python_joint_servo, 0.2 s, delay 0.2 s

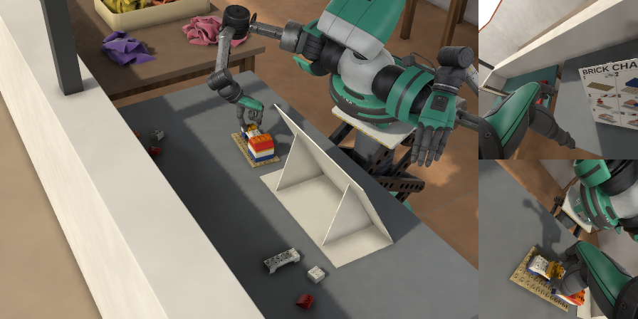R joints 128 57 -110 107 -45 92 59, 423 -182 68, 6 16 -99, -96 28 -1, 14, tips 14 28 124, 15 68 125, 7 45 62, -10 43 56, -22 42 51. L joints 53 93 20 116 88 -114 43, 390 423 337, 0 0 -100, -91 -42 0, 96, tips 15 12 123, 21 -106 124, 4 -106 125, -13 -107 122, -28 -104 102. Torso joints 110. Base. Camera 1432 1006 1189, -49 -60 -63, -78 63 0
right.servo_j([2.227, 0.995, -1.926, 1.873, -0.787, 1.608, 1.037])
right.gripper.move(0.014)
right.move_thumb(0.014, 0.028, 0.124)
right.move_index(0.015, 0.068, 0.125)
right.move_middle(0.007, 0.045, 0.062)
right.move_ring(-0.010, 0.043, 0.056)
right.move_little(-0.022, 0.042, 0.051)
left.servo_j([0.933, 1.619, 0.346, 2.019, 1.529, -1.982, 0.755])
left.gripper.move(0.096)
left.move_thumb(0.015, 0.012, 0.123)
left.move_index(0.021, -0.106, 0.124)
left.move_middle(0.004, -0.106, 0.125)
left.move_ring(-0.013, -0.107, 0.122)
left.move_little(-0.028, -0.104, 0.102)
torso.move(0.110)
base.move(0.000, 0.000, 0.000)

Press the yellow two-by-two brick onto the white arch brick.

right.servo_j([2.220, 0.994, -1.927, 1.872, -0.792, 1.604, 1.034])
right.gripper.move(0.000)
right.move_thumb(0.016, 0.050, 0.116)
right.move_index(0.018, 0.045, 0.118)
right.move_little(-0.021, 0.042, 0.051)
